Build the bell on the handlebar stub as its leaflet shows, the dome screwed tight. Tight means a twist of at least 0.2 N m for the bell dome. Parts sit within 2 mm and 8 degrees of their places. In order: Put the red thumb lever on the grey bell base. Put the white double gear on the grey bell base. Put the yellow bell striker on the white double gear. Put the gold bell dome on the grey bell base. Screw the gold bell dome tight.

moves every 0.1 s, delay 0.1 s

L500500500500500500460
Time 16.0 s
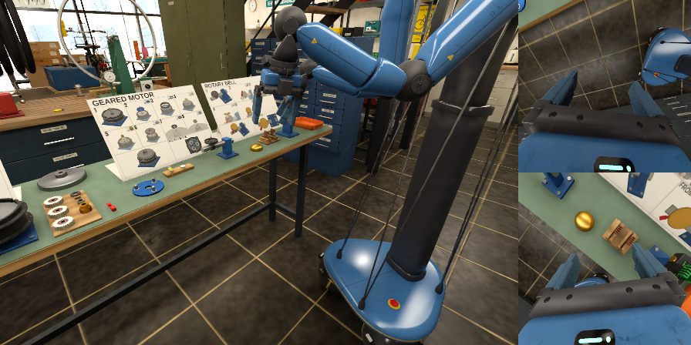C528 R520580527453588506496492600094e624543508 L507552420485599509596512526094e589524411

R501497498500499499500 L503500496500499501460
R502492494501497498500 L508500489499496502460
R503486489502494497500 L516501478498493503460
R505480483503491496500 L523502467497490505460
R506477480503490495500 L530503458497487507465
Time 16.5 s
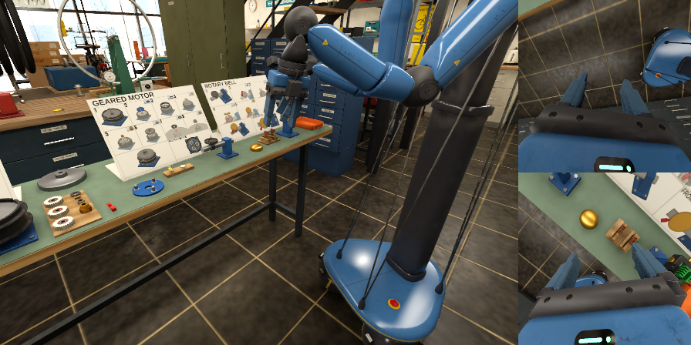C528 R521574523457590504487489599094e622544509 L513552411480598504592518535047e597530408

R506476480503490495500 L535503450497484508500
R505480484502491495500 L538503447497483508500
R503487489501494496500 L538504446498482508500
R502494494500497498500 L537505446499482507500
R501498498 L537505446499482506500
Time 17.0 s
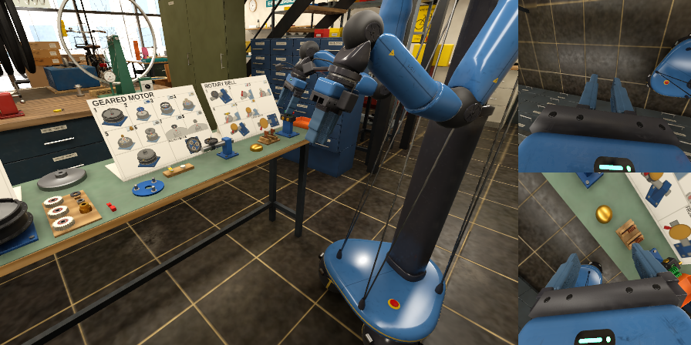C528 R523565515463593502473487595094e617544511 L533554382465594492572532562026e620540402

L537505445499482504500
L537506445500481502500
L537506444501480501500
L537507444501480500500
L537507444500480500500
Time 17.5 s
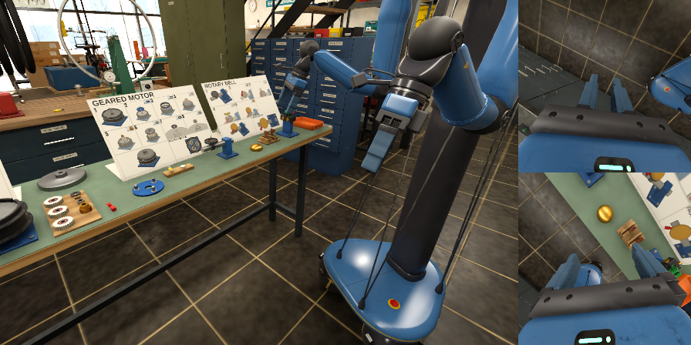C528 R523565515463593502473488595094e617544511 L554557352466592480544534583026e632543400

L537507443500479500500
L537507443500479501500
L537507443500479501500
L536507443499480501500
L534508442499480502500
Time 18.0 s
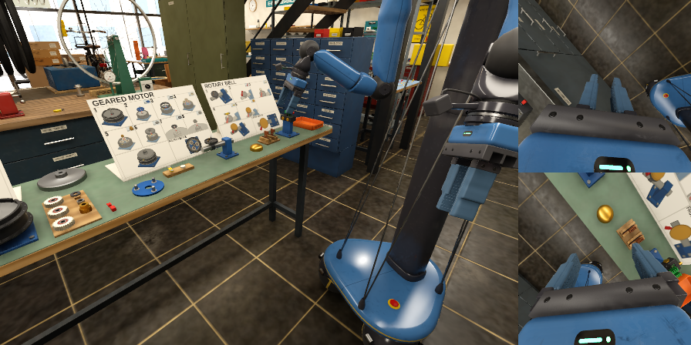C528 R523565515463593502473488596094e617544511 L574561321474592469509534594026e634542395

L530509446499482502500
L523508452499485502500
L515508462499489502500
L508506474498493501500
L503504485
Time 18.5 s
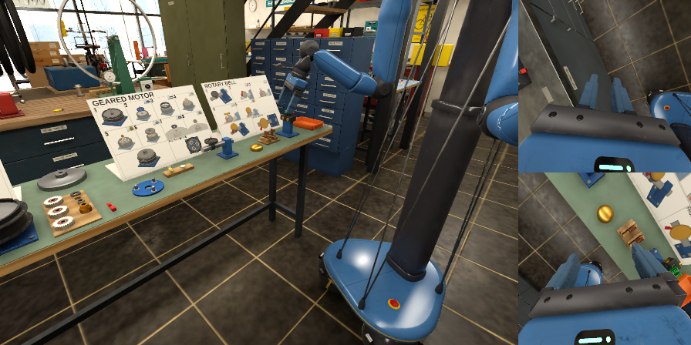C528 R523565515463593502473488595094e617544511 L585566298479590462484535592026e633541386

hold
L500500499500500500500
hold
hold
B501501498
B503504491
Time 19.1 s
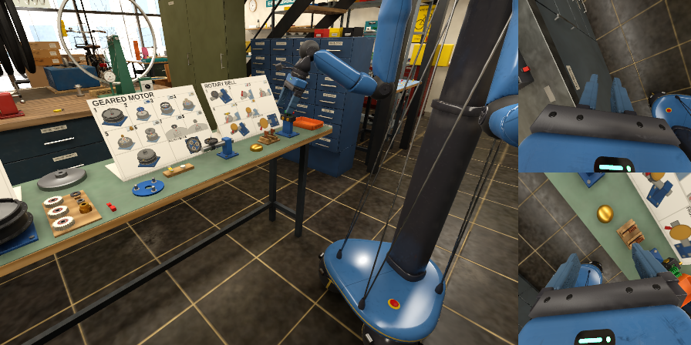C528 R523565515463593502473488596094e617544510 L585566296479590462484535592026e633540385

L499500500 B506507482
B510511474
B513515466
B516518458
B519520450
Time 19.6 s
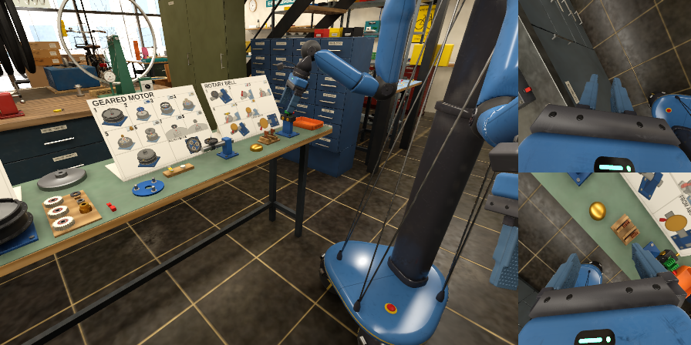C528 R526565520463593505482488598094e619544507 L566566296476590464492535593026e624540381

B522523443
B524525438
B526527433
R499500500 B528529427
B529531424
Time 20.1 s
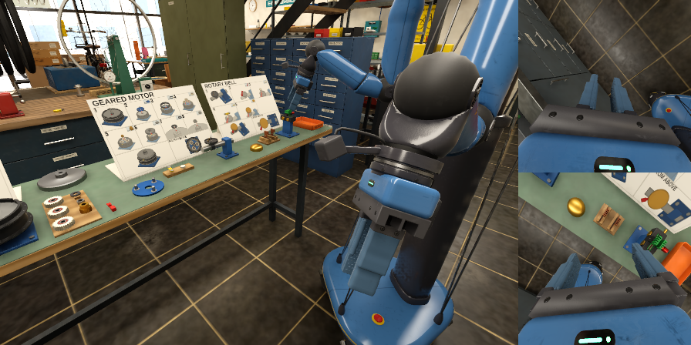C528 R534565532466593515509488599094e620544494 L514566305467590472517535592026e590540371

B530531422
B531532420
B532532419
B532532419
B531531421
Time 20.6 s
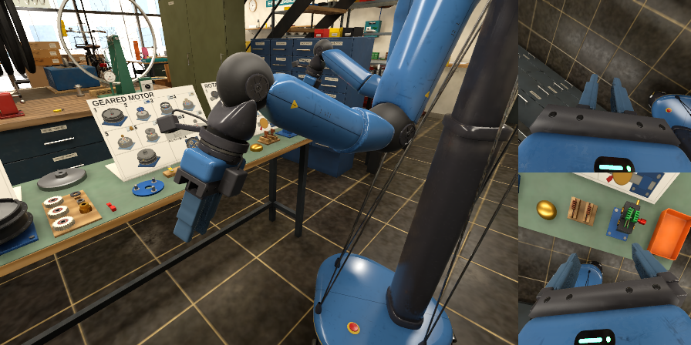C528 R546565542472593524538488592094e617544480 L459566332460590483544535583026e552540372

B529531423
B528529426
B527528431
B525526436
B522524441
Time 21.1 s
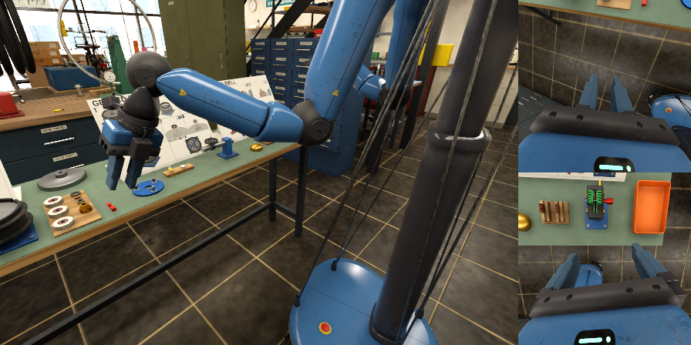C528 R560565548480593531562488578094e611544469 L419567369457590494565535567026e519540382

B520521447
B517519454
B514516462
B511512471
B508508479
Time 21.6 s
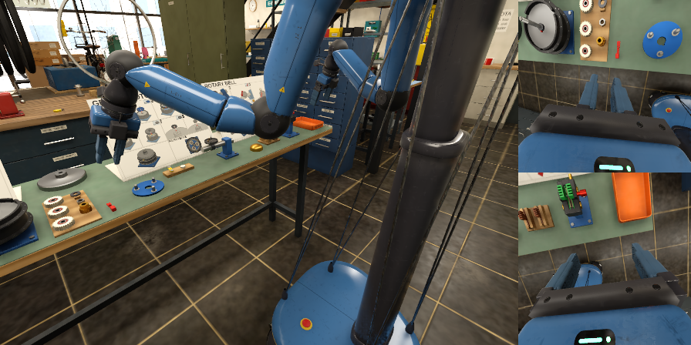C528 R568565549485593534573487567094e607544464 L401567395457590501575535556026e503540391

B504505488
hold
hold
L500506499502499500494
L498515500504498499500
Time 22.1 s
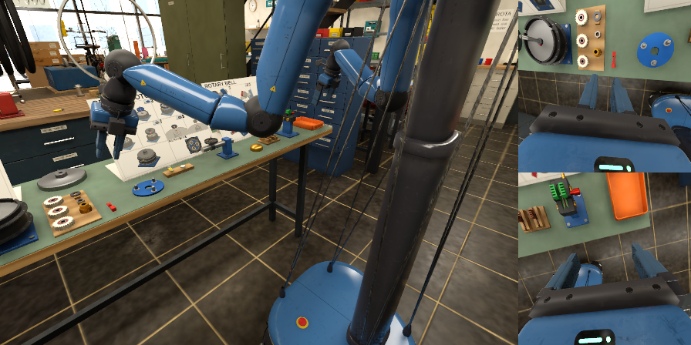C528 R570565549486593534575488565094e606544462 L398567400457590503576535555026e499540394

L496526500507497498500
L493535500509496497500
L493542500511496496500
L493545500512495496500
L494542499511495497500
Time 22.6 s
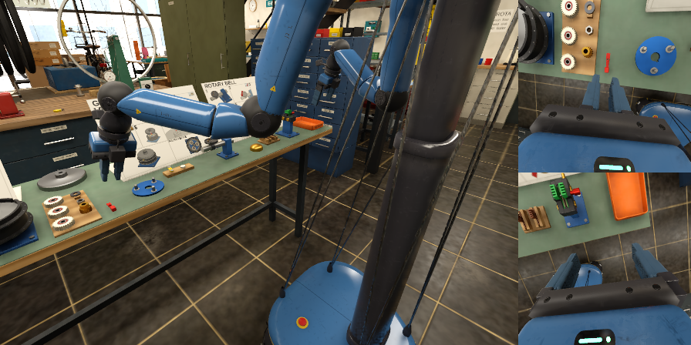C528 R570565549486593534575488565094e606544462 L395585400461591515574521564020e498540393

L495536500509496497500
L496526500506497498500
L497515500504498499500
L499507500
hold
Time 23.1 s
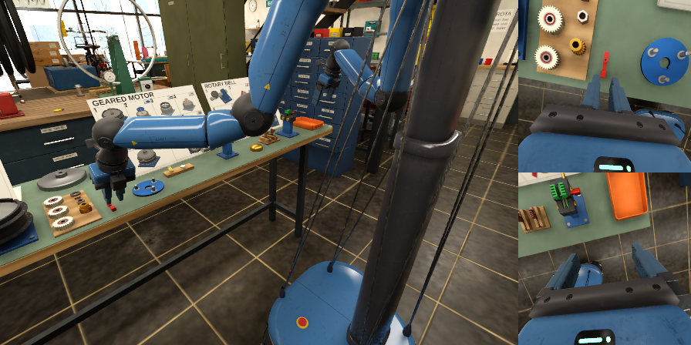C528 R570565549486593534575488565094e606544462 L393600400464590524570509571020e493538391

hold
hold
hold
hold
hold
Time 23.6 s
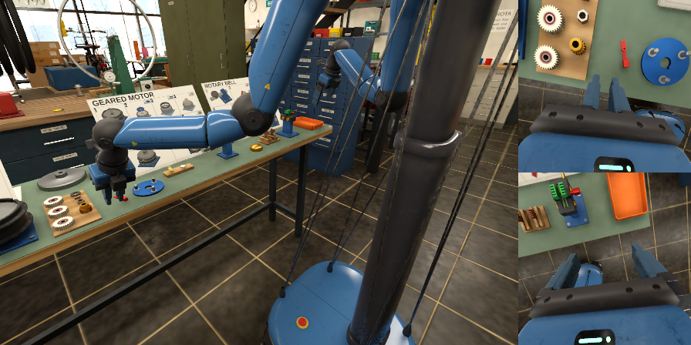C528 R570565549486593534575488565094e606544462 L393600400464590524570509571020e493538391

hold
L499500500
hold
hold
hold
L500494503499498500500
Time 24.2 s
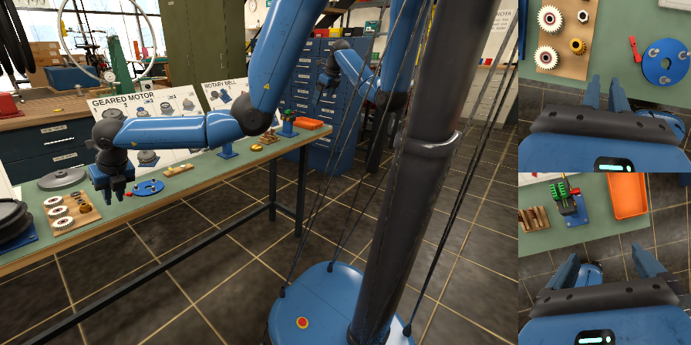C528 R570565549486593534575488565094e606544462 L393600400464590524570509571020e493538391

L501487506498496501500
L502480511496493502500
L502477518497489501500
L503488528504484498500
L504504534512481495500
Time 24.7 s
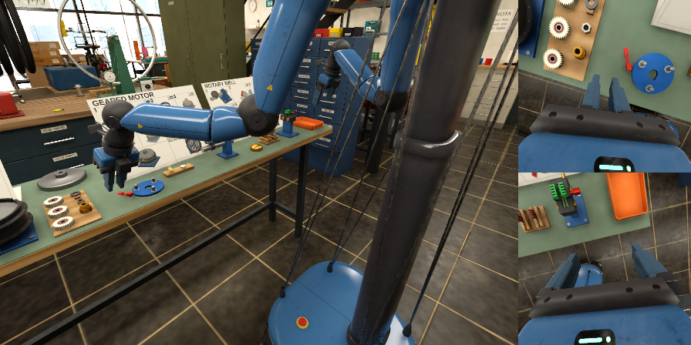C528 R570565549486593534575488565094e606544462 L393592409460590516556510582020e496539395

L503515528515482493500
L502519519516484493500
L502516511513488495500
L501510506508493496500
L501503502504497498500
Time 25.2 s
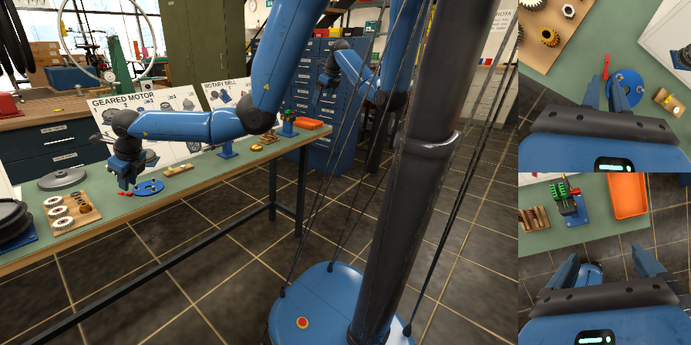C528 R570565549486593534575487565094e606544462 L395600418464589527534485593020e495539396

hold
L501500500
hold
hold
hold
L496504502
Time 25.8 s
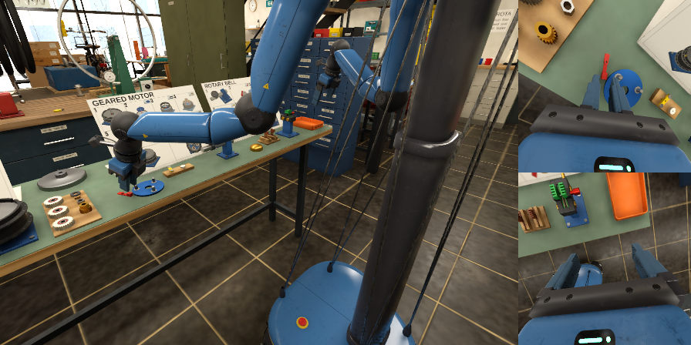C528 R570565549486593534575488565094e606544462 L395600419465589529532483593020e495539396

L492509505
L492512506
L493513505
L494513504
L496510503
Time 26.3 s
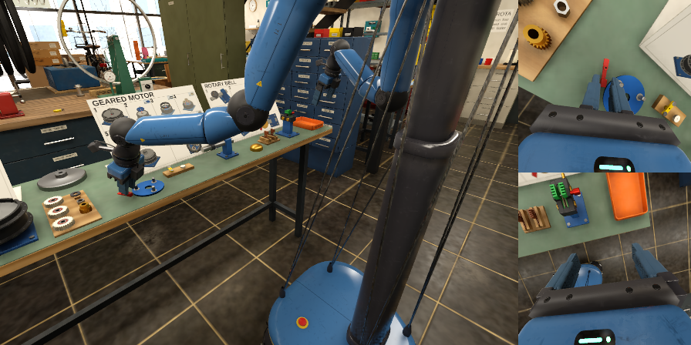C528 R570565549486593534575488565094e606544462 L391606421465589529532483593020e489536397

hold
L500501500
hold
L500499500500500500480
hold
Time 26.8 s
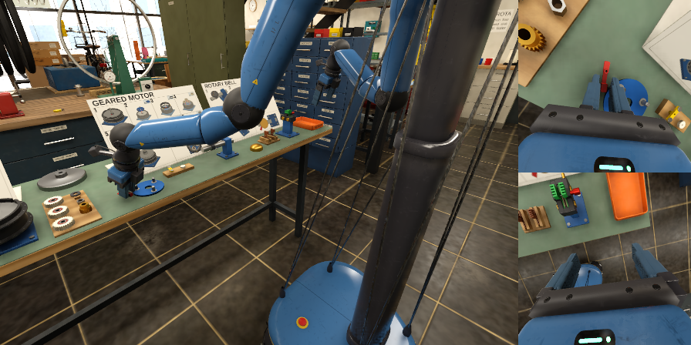C528 R570565549486593534575488565094e606544462 L390608422465589529532483593020e488536397

L500500500
hold
hold
hold
hold
hold
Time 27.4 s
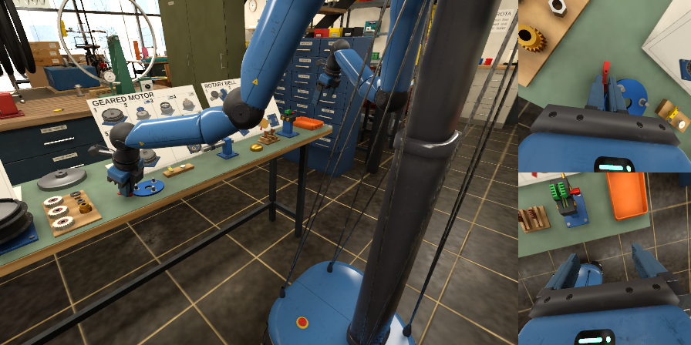C528 R570565549486593534575488565094e606544462 L390608422465589529532483593011e488536397

L503493498
L506484496499501500500
L508475498495504503500
L510469503490508505500
L513463511486514507500
L516460517483518508500
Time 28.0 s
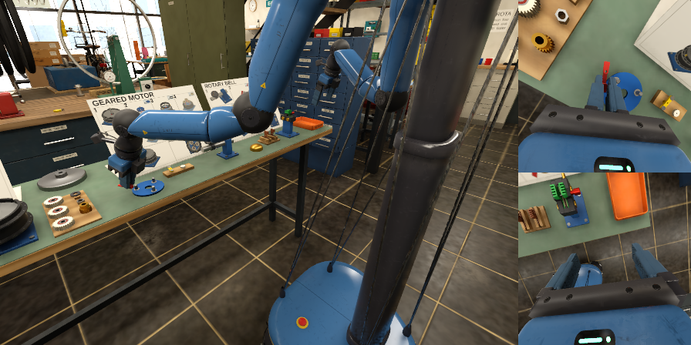C528 R570565549486593534575487565094e606544462 L394598421463590524539491592011e495539397

L523466525484520507500
L529475533487521505500
L533486538491521502500
L535493540494521500500
L536496542497521499500
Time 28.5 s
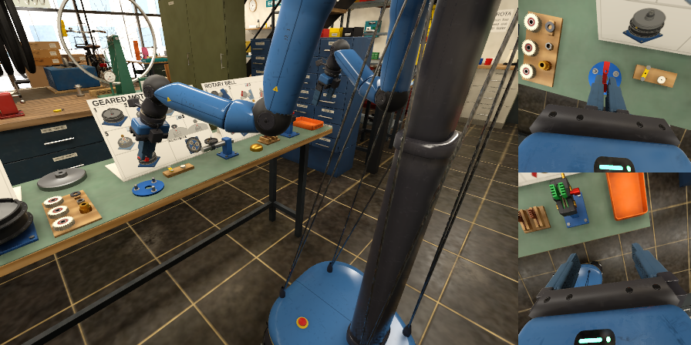C528 R570565549486593534575487565094e606544462 L407582436460590515568519570011e505542400

L538497542499521497500
L538498542501520495500
L538498542503520494500
L539497543504520493500
L538497542505520492500
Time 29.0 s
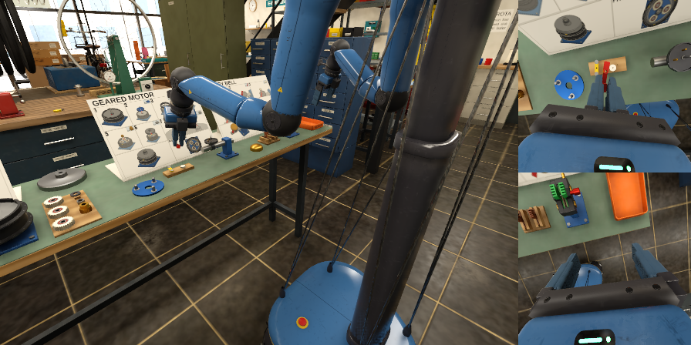C528 R570565549486593534575488565094e606544462 L428580459473592527591515539011e511543402

L534497537506518492500
L528498531506515493500
L520498522505511495500
L513498514504507497500
L506499507
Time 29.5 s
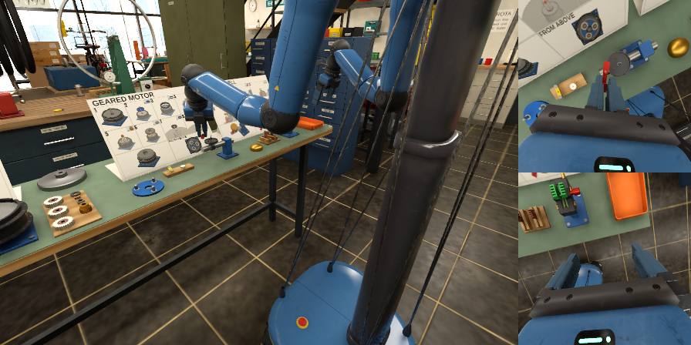C528 R570565549486593534575488565094e606544462 L445579477494591540599502511011e510542405

hold
L500500500
hold
hold
L501503500500501496500
L503507501501501492500
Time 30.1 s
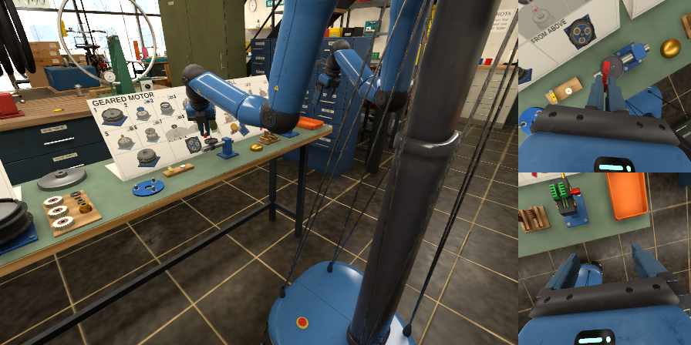C528 R570565549486593534575488565094e606544462 L446579479498591542600498508011e509542406

L502510501501501494500
L500510500
L500506500500500499500
hold
hold
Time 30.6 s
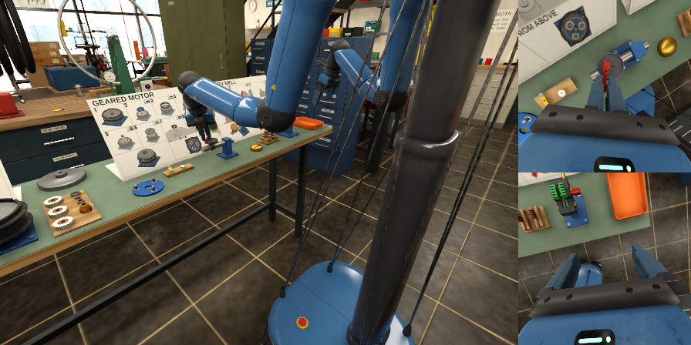C528 R570565549486593534575488565094e606544462 L447583479504590543599492507011e508542406

hold
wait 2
L501501500
L501502500
L500503500
L500503500
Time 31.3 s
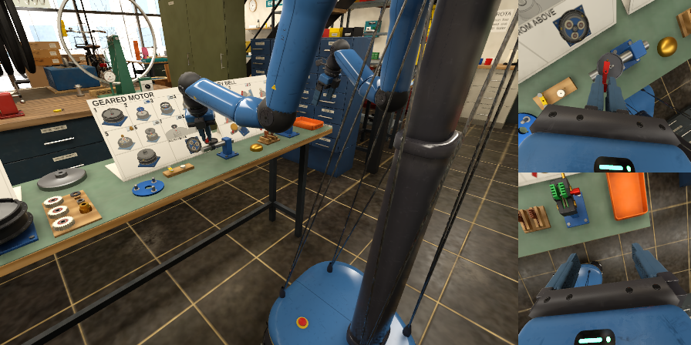C528 R570565549486593534575488565094e606544462 L447584479504590543599492507011e508542406

L500503500
hold
hold
L500500500
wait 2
L500501500
L500503500
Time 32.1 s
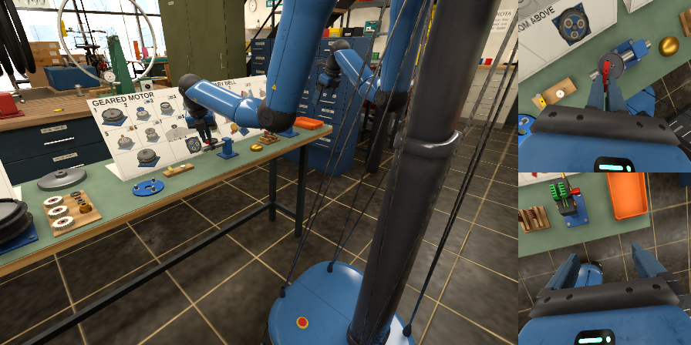C528 R570565549486593534575488565094e606544462 L447585479504590543599492507011e508542406

L500503500
L500503500500500500510
L500501500500500500508
L500500500
hold
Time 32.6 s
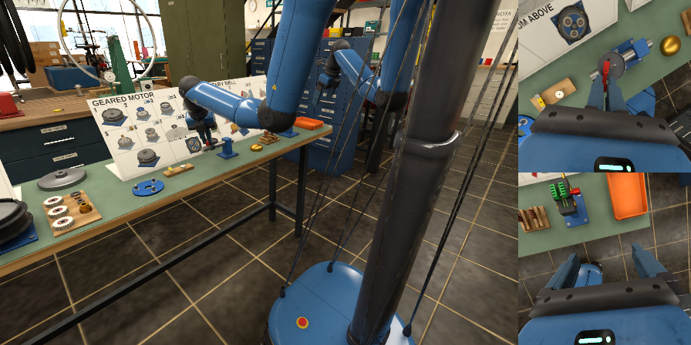C528 R570565549486593534575488565094e606544462 L447586479504590543599492507011e508542406

hold
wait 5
L501499500
hold
L501500499
hold
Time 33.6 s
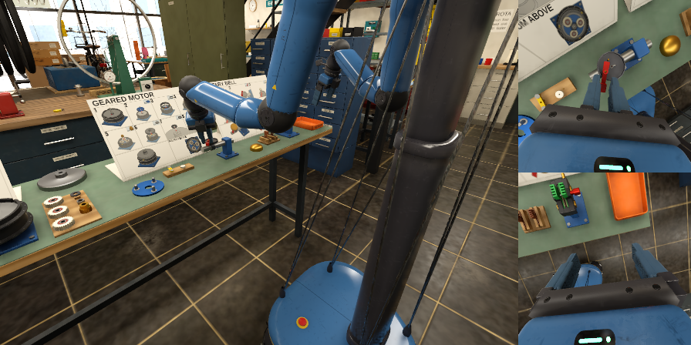C528 R570565549486593534575488565094e606544462 L447586479504590543599492507019e508542406

hold
L499493496499500501508
L495487491499499502500
L485490485497495506500
L473497480495491510500
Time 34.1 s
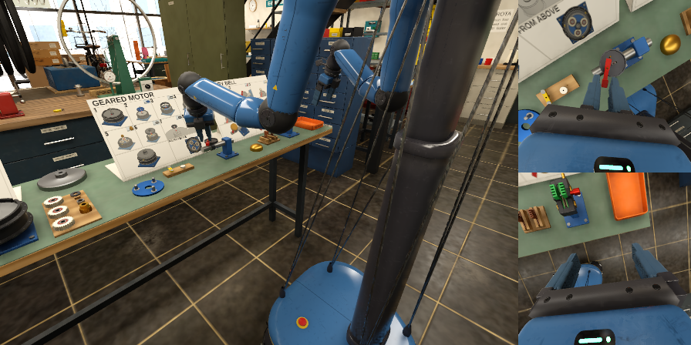C528 R570565549486593534575488565094e606544462 L444583475499591541599497510027e509542405

L465506476495487511500
L462514474497485509500
L468524478501485502500
L477529485505486497500
L486525491505489495500
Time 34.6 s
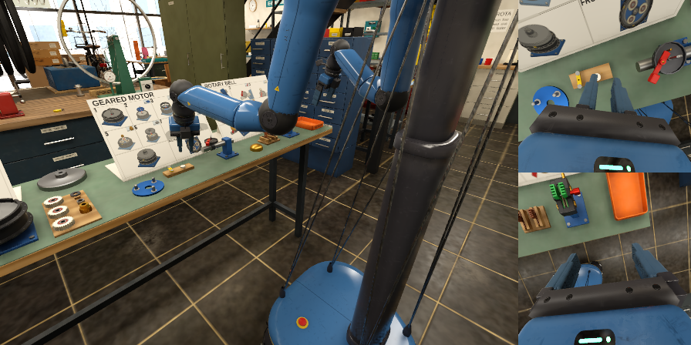C528 R570565549486593534575488565094e606544462 L427592464481591537593505536027e508542403

L493517495504494496500
L497508498502497498500
hold
hold
hold
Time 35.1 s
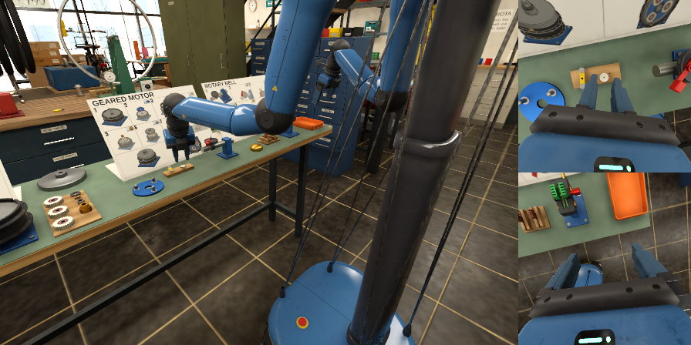C528 R570565549486593534575488565094e606544462 L425597462483591539591500541027e506542403

hold
L499505503
L498510507
L497512508
L497513507
L498512506
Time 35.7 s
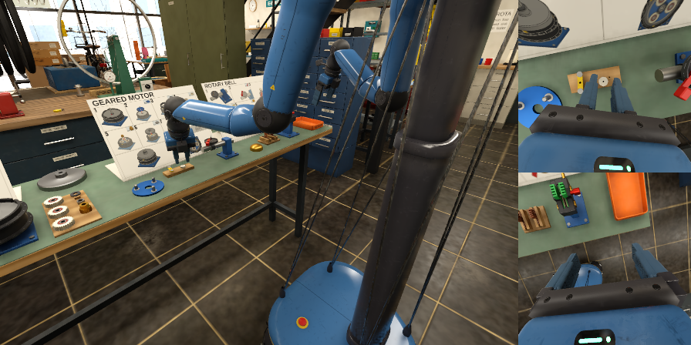C528 R570565549486593534575488565094e606544462 L424601465483591539591500541027e504541405

L498509504
L499505502
hold
hold
L500500500500500500473
